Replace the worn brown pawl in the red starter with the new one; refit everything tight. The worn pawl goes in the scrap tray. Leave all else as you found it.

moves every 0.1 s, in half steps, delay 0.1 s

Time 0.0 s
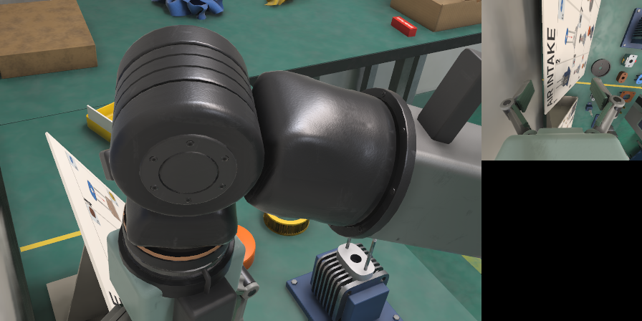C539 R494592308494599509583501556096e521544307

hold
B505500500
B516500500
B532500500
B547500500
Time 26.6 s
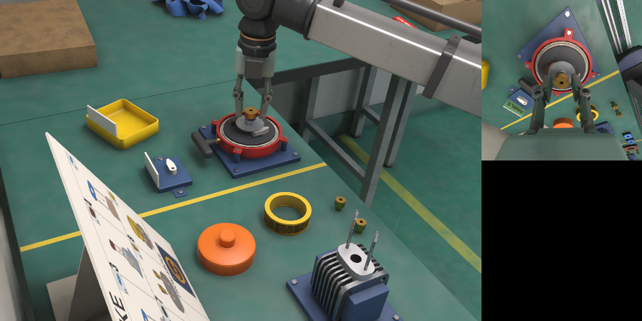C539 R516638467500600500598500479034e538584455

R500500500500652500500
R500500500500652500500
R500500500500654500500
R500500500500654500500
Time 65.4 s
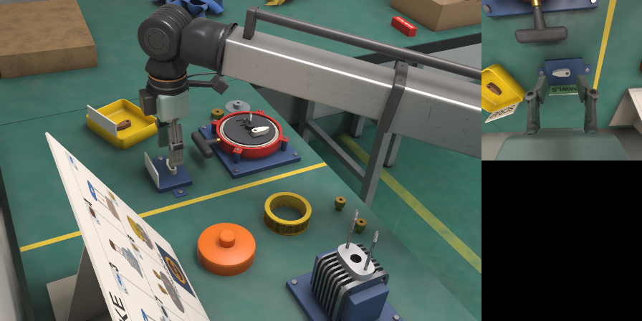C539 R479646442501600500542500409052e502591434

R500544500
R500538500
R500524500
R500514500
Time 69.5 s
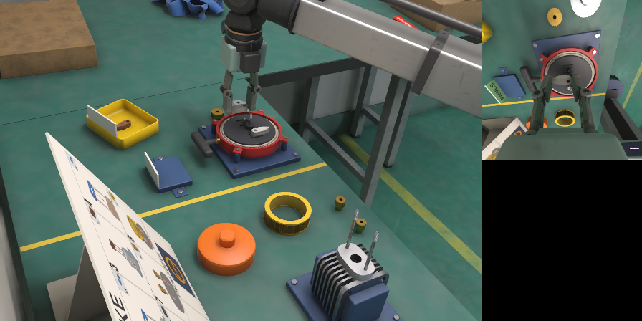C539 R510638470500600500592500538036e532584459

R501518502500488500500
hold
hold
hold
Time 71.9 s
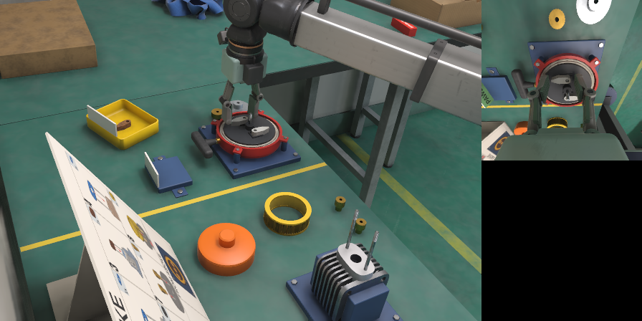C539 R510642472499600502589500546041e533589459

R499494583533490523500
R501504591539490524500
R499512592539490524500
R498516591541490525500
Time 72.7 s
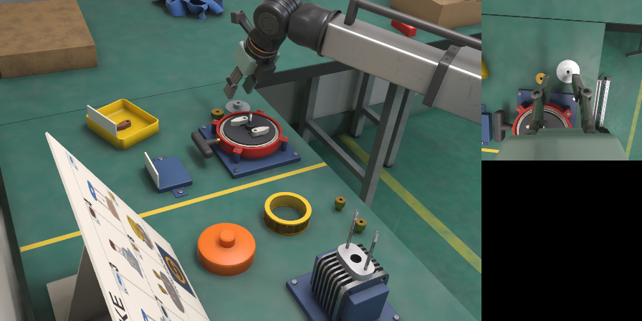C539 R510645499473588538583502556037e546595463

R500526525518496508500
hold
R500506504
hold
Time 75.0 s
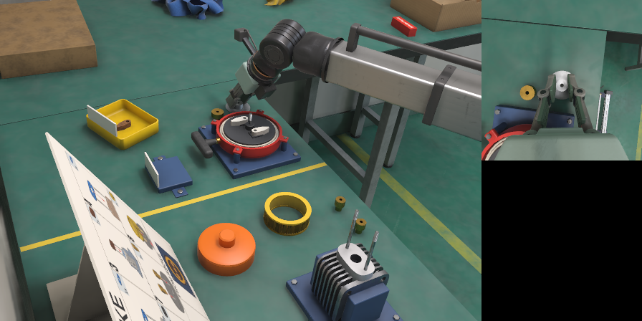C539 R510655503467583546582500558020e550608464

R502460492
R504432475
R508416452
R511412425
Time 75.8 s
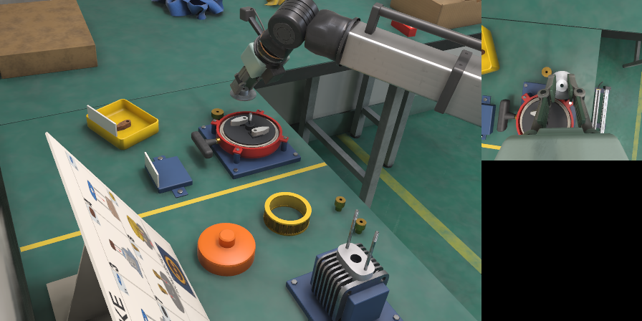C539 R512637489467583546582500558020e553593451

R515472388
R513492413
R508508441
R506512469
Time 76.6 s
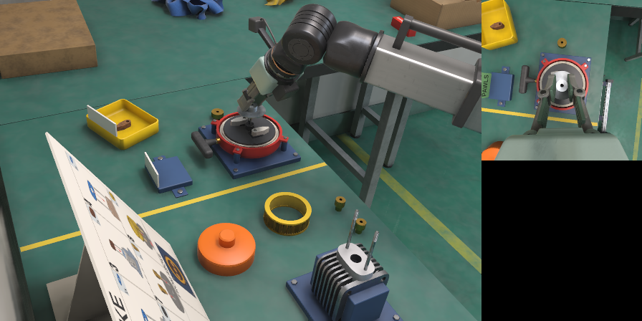C539 R515633467467583546582500558020e557590432

hold
R500510500
R500520500
R500530500
R500532500
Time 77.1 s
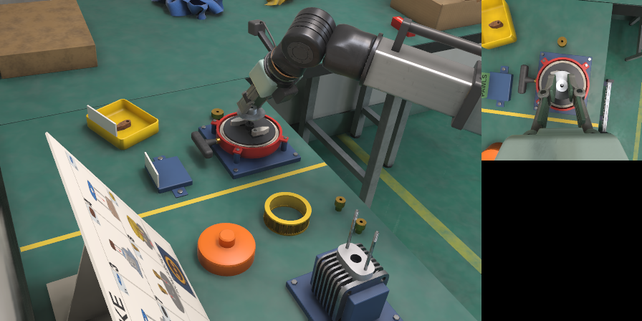C539 R515635467467583546582500558020e557591432

R500532500
R500530500
R500522500
hold
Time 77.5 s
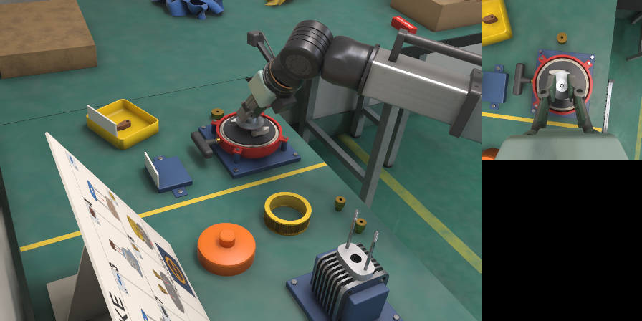C539 R515640467467583546582500558020e557595432

hold
hold
R500502500500500500511
hold
hold
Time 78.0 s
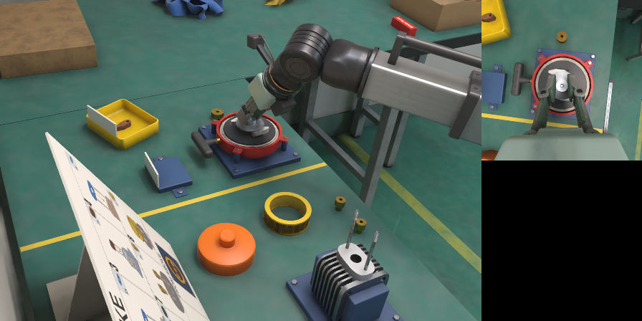C539 R515641467467583546582500558020e557596432

hold
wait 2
R500476500
R497456504499498498510
R483452523490496490500
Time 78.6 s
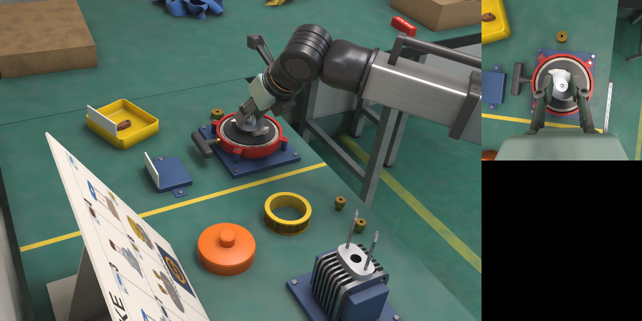C539 R515641467467583546582500558031e557596431

R469470547479492479500
R453494568470490471500
R448512575466488468500
R448526575464488468500
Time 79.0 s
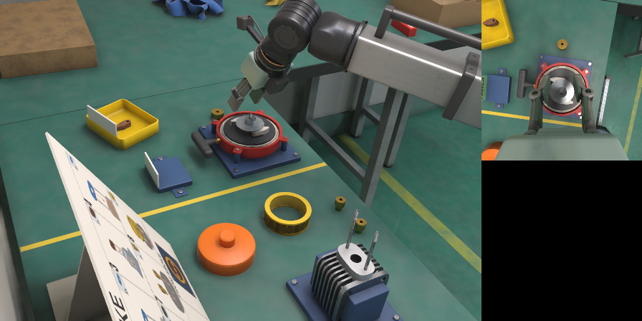C539 R512635473473589538580499560041e549588441

R450534574462486469500
R453546572462486469500
R457554566463486470500
R467556548467490475500
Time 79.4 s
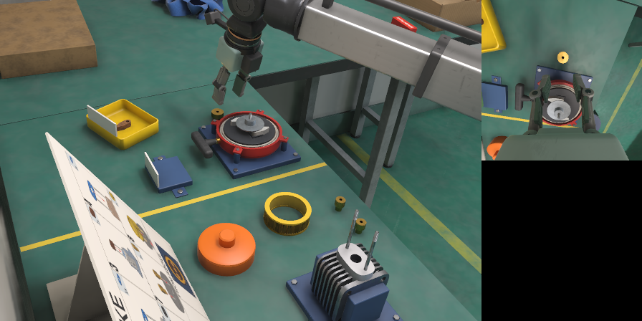C539 R503640485488598517575498566041e532587463

R478552531475492480500
R490538515484494488500
hold
hold
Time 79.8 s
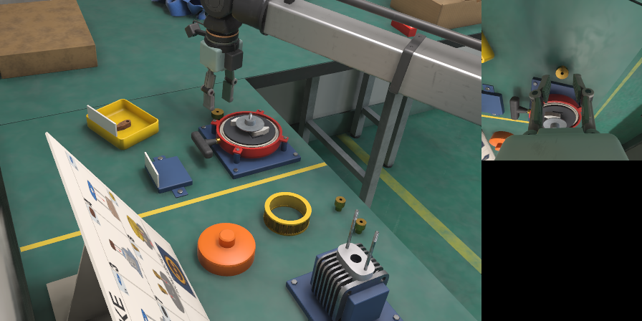C539 R499648491499600502571499570041e521593477

hold
hold
R498516501
R498530501
R498536501
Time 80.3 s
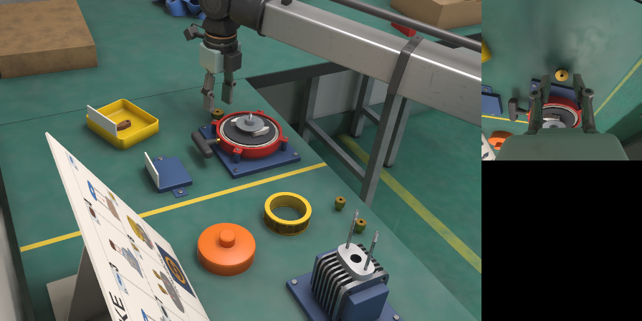C539 R499650491500600500570500571041e520595478

R500532500
R502520499
hold
R500504500
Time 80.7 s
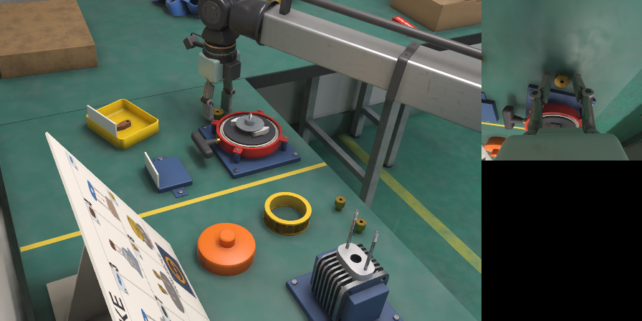C539 R499655491500600500570500571041e520599478

R500500500500500500460
hold
R500500500
hold
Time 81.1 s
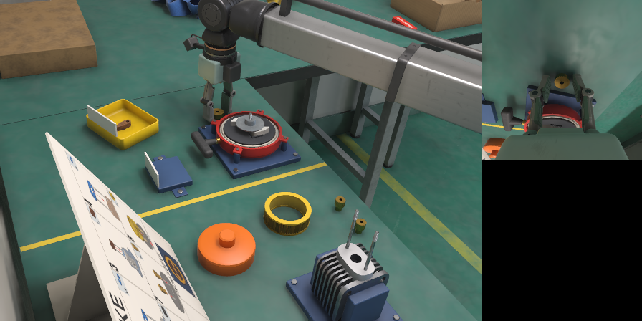C539 R499655491500600500570500571037e520600478

hold
hold
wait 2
R502480499
R503456494
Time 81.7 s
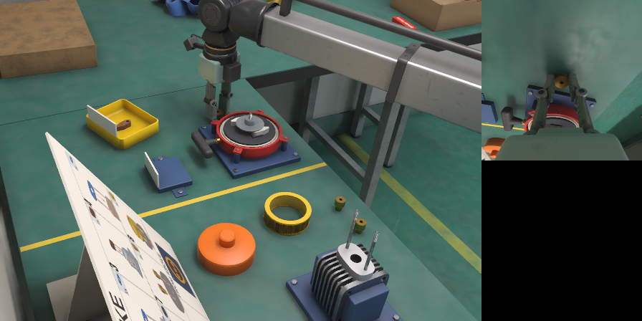C539 R499655491500600500570500571025e520600478

R517426477500498500500
R530408456500494500500
R546410431
R559418414500492500500
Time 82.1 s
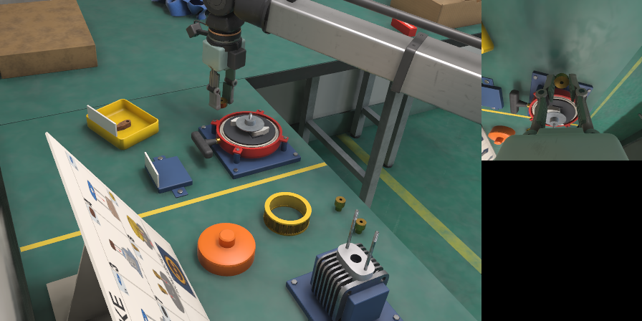C539 R502644487500600500569500572025e522592476

R565436404
R565450404499494498500
R553474420499494498500
R538492442
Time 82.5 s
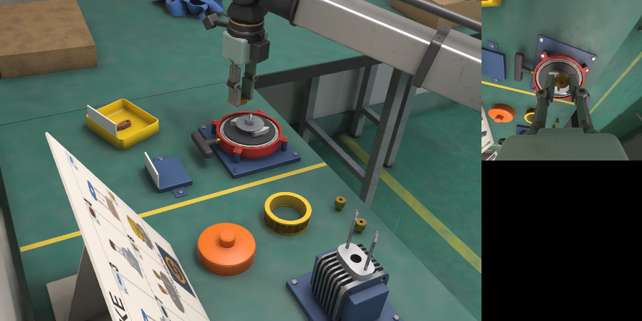C539 R511634473500600501567500574025e532582462

R524502468
hold
hold
hold
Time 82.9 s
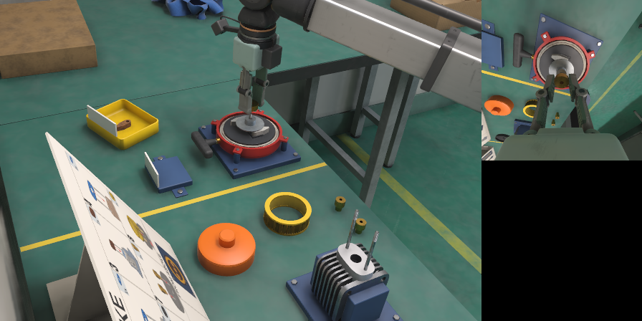C539 R516634467500600500566500575025e537581456

hold
R499508498
R499518498
R499524498
R500522500
R500514500
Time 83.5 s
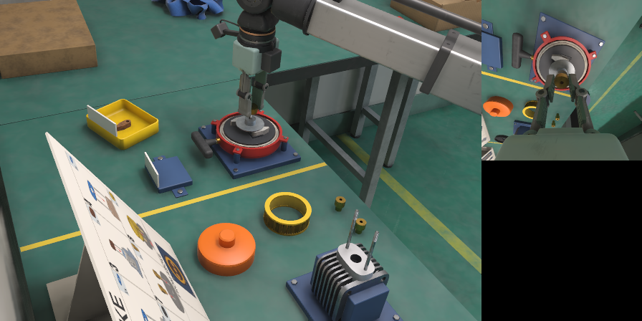C539 R515636467501600500566499575025e537583455

hold
hold
R500504500501546502500
R500504500501592502500
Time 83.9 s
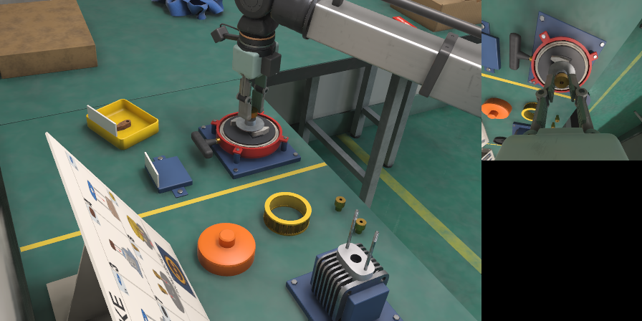C539 R516637467501600500566499575025e537584455

R500504500501632502500
R500504500500648500500
R500504500498652501500
R500504500500654500500
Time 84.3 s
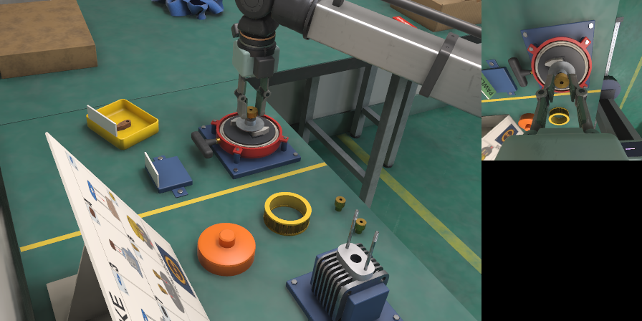C539 R515637467500600501596499528025e537584455

R500504500501654502500
R500504500501654502500
R500504500501654502500
R500504500501654502500
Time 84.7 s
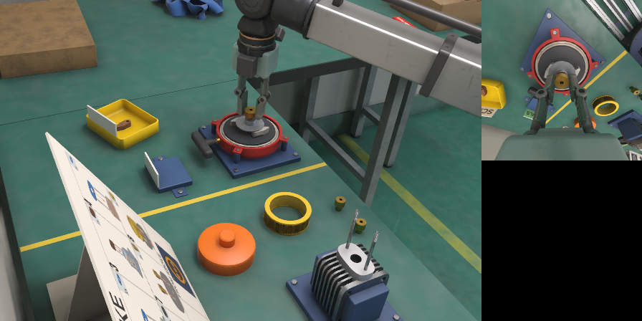C539 R515637467500600500586500448025e537584455

R500504500500656500500
R500504500500656500500
R500504500500654500500
R500504500500654500500
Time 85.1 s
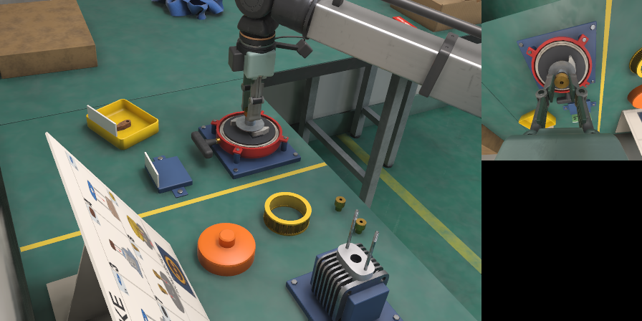C539 R515637467500600500519500402025e537584455

R500504500500654500500
R500504500500654500500
R500504500500654500500
R500504500500654500500
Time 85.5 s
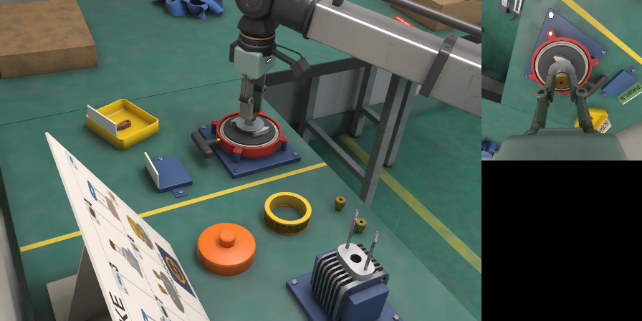C539 R515637467500600500440500420025e537584456

R500504500500654500500
R500504500502654499500
R500504500502656499500
R500504500502656499500
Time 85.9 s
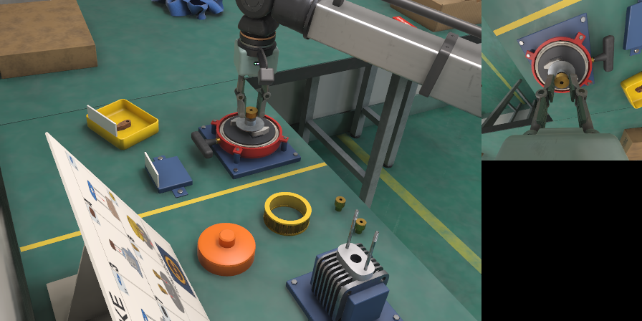C539 R515637467500600500400500491025e537584456

R500504500500654500500
R500504500500654500500
R500504500500654500500
R500504500500654500500
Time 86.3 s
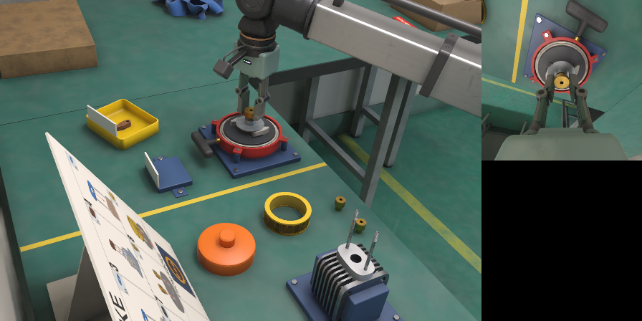C539 R516637467500600500426500568025e537584455

R500504500500654500500
R500504500500646500510
R500504500500608500509
R500504500500564500500
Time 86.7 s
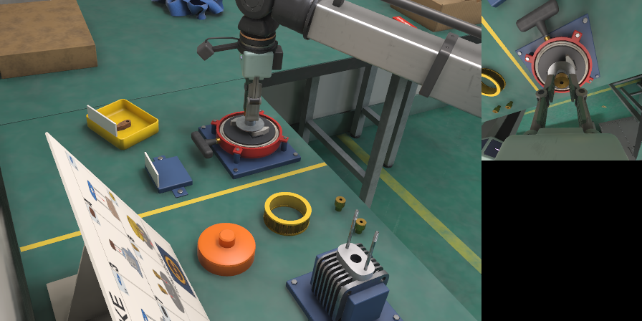C539 R516637467500600500500500600025e537584455

hold
hold
hold
hold
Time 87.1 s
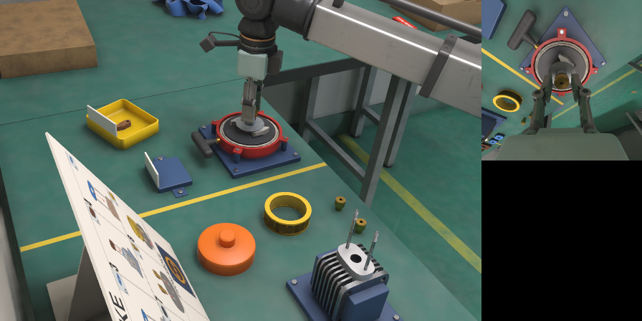C539 R516638467500600500528500596034e537585455

R500500500500454500500
R500500500500406500500
R500500500500368500500
R500498500500352500500
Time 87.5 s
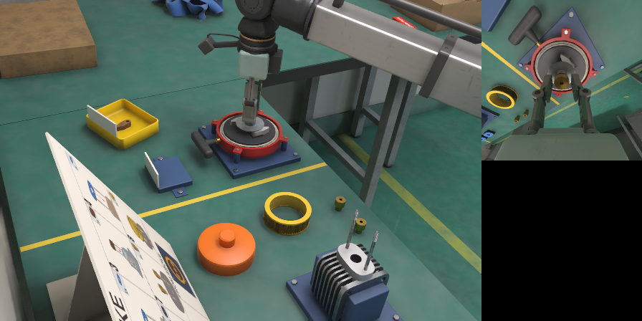C539 R516638467500600500510500600034e537585455

R500498500500348500500
R500498500500348500500
R500500500500348500500
R500500500500348500500
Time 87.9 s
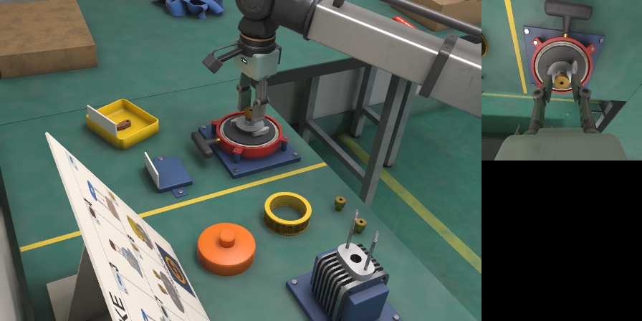C539 R516638467500600500435500576034e538584455

R500500500500346500500
R500500500500346500500
R498500501500346500500
R498500501500346500500
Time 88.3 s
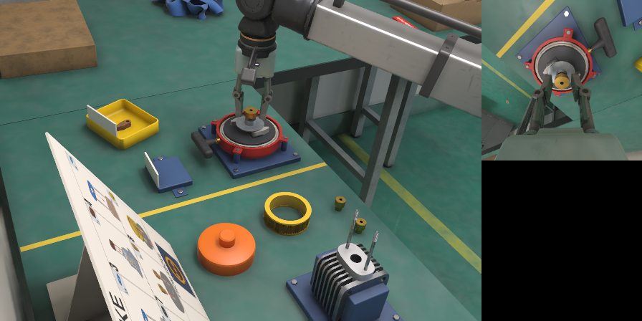C539 R516638467500600500400500502034e538584455

R500500500500346500500
R500500500500346500500
R500500500500348500500
R500500500500348500500
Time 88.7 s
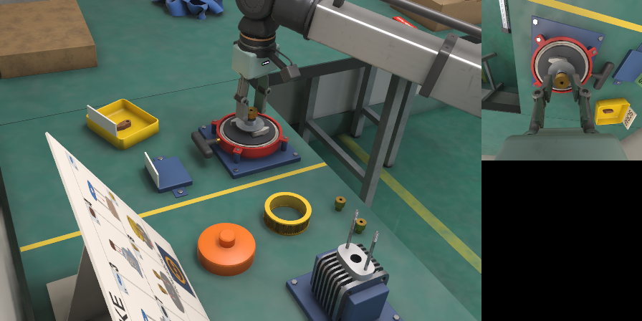C539 R515638467500600500432500427034e538584455

R499500498502348499500
R499500498502346499500
R499500498502346499500
R500500500500346500500
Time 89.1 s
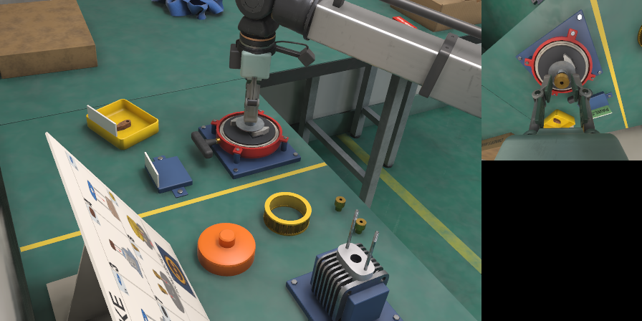C539 R515638467500600500508500400034e537584455

R500498500499346498500
R500498500499346498500
R500498500500346500500
R500500500500348500500
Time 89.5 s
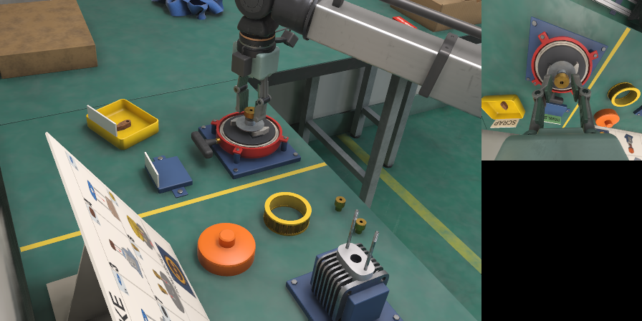C539 R515638467500600500580500440034e537584455

R500500500500348500500
R500500500500348500500
R500500500500346500500
R500500500500354500500
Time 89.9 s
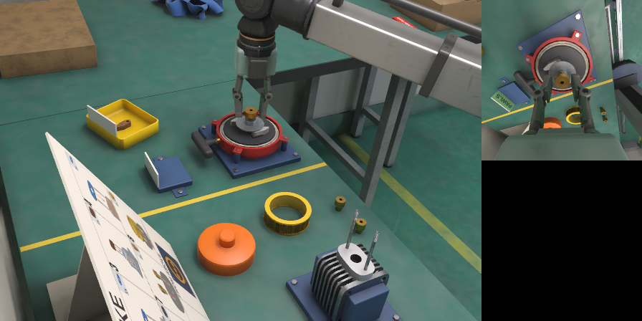C539 R515637467500600500598500518034e537584455

R500500500500392500500
R500500500500438500500
hold
R500500500500492500466
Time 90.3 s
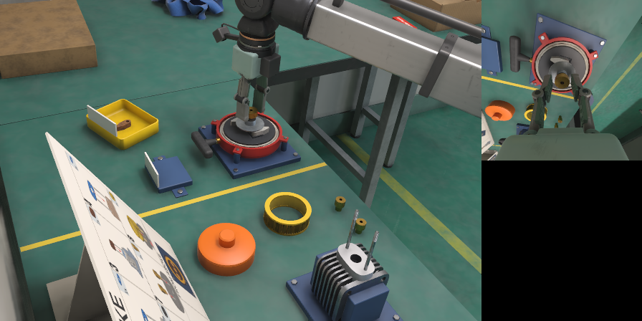C539 R515637467500600500567500574034e537584455

hold
hold
hold
hold
